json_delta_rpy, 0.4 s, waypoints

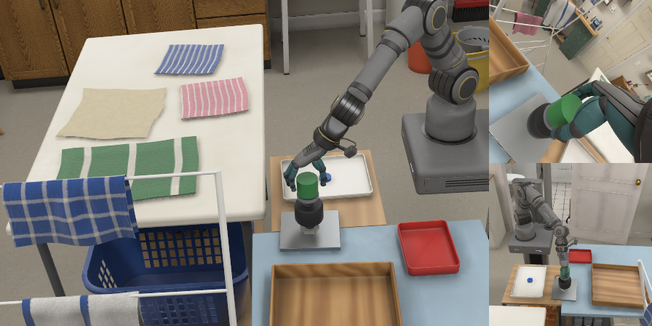R 460 308 157, -2 1 -100, 99 11 -2, 59, tips 13 3 105, 17 75 105, 4 75 106. Base. Camera 467 1647 1221, 8 -80 -59, -99 -3 -10

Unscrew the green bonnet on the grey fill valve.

{"arm": {"position": {"x": 0.8, "y": 0.1, "z": 1.1}, "rotation": {"roll": -0.7, "pitch": -1.1, "yaw": -56.4}, "thumb": {"thumb_x": -0.2, "thumb_y": 0.1, "thumb_z": 0.0}, "index": {"index_x": 0.0, "index_y": -0.1, "index_z": 0.0}, "middle": {"middle_x": 0.0, "middle_y": 0.2, "middle_z": 0.0}}}
